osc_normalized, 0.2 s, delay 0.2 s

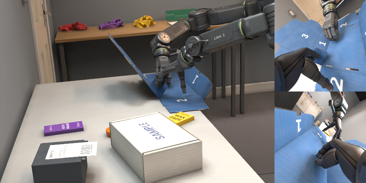R 564 -30 817, 9 24 -97, 1 97 24, 6, tips 13 31 104, 17 49 105, 3 49 105, -10 50 102, -23 51 92. L 571 128 849, 10 -9 -99, -71 69 -14, 81, tips 13 11 103, 18 -88 105, 3 -90 105, -11 -90 102, -23 -85 87. Base. Camera 829 1513 1270, -9 -95 -29, -99 11 -7

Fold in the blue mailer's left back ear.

[0.000, 0.000, 0.000, 0.000, 0.000, 0.000, 0.43, 0.000, 0.000, 0.000, 0.000, 0.000, 0.000, 0.000, 0.000, 0.000, 0.000, 0.000, 0.000, 0.000, 0.000, 0.000, 0.007, 0.013, -0.004, -0.012, 0.003, -0.027, -1.00, 0.000, 0.000, 0.000, 0.000, 0.000, 0.000, 0.000, 0.000, 0.000, 0.000, 0.000, 0.000, 0.000, 0.000, 0.000, 0.000, 0.000, 0.000]
